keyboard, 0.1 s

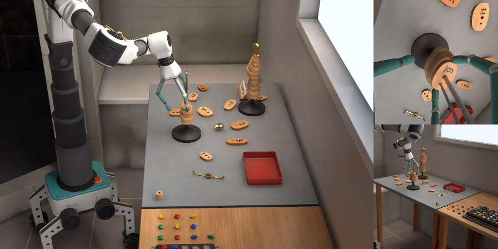R -20 1143 1911, 28 96 1, 96 -28 0, 78, tips 0 -51 199, 38 19 200, -37 21 200. Base. Camera 1285, 0 54 84, 100 0 0

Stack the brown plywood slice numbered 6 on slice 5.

> a2 r3 z6 index 3 1 0 middle -1 0 0
